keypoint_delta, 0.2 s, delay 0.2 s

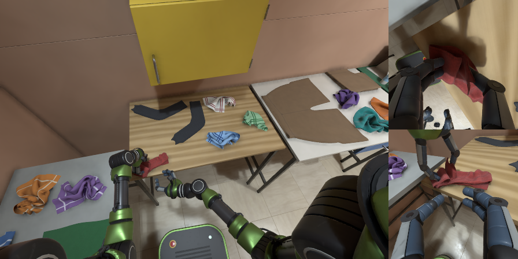R -171 852 302, -67 41 62, 69 5 72, 34, tips 0 -26 145, 12 26 146, -12 25 147. L -283 869 366, 0 100 -1, 29 1 96, 33, tips 0 26 146, 12 -25 147, -12 -25 147. Base. Head -9 54. Camera 1678, 0 81 58, 100 0 0

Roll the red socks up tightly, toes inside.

R490455539526554478523560467t500502500i500497500m500498500 L500500500498500496501500505t500500500i500500500m500500500 B500500500 E500500
